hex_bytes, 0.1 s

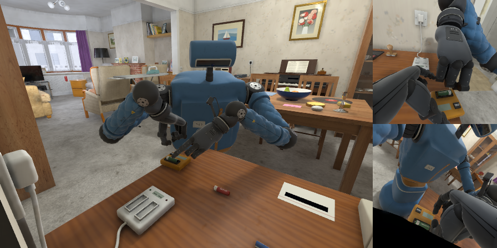R -51 277 571, 0 100 0, 68 0 73, 3, tips 17 32 107, 25 60 109, 6 44 75, -13 40 66. L -5 300 569, -58 73 36, 47 -6 88, 71, tips 17 13 122, 29 -105 124, 6 -44 75, -13 -40 67. Camera 1108, 0 33 94, 100 1 0

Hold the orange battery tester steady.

7FF80283A800800800F678008008008008008008008008008008008007DC7FF82580080080042C800800800800800800800800800800800800
